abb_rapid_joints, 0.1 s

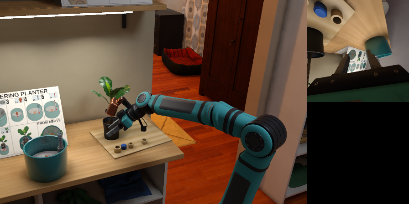R joints 5 -15 118 44 48 -66, 619 68 997, 57 47 -67, -63 77 0, 51. Camera -365 990 1779, 57 -71 -42, -77 -64 4
MoveAbsJ [5.0,-15.4,118.3,44.3,48.1,-66.0], vmax, fine, tool0;
g_MoveTo 50.6;

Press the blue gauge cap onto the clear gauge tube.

MoveAbsJ [15.7,-13.0,119.4,50.6,59.9,-85.1], vmax, fine, tool0;
